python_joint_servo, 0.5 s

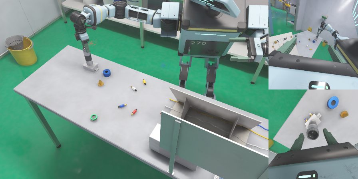R joints 103 108 -64 72 -88 102 -161, 234 -769 178, 0 1 -100, 80 61 1, 67. L joints 83 32 -19 118 -68 65 -10, 430 70 381, -1 -100 -7, -99 0 14, 110. Torso joints 380. Camera 1354 -200 1073, -66 -16 -74, -17 98 -6
right.servo_j([1.801, 1.878, -1.119, 1.263, -1.541, 1.775, -2.813])
right.gripper.move(0.067)
left.servo_j([1.455, 0.551, -0.327, 2.068, -1.195, 1.128, -0.178])
left.gripper.move(0.110)
torso.move(0.380)

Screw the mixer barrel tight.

right.servo_j([1.800, 1.880, -1.119, 1.261, -1.535, 1.773, -2.859])
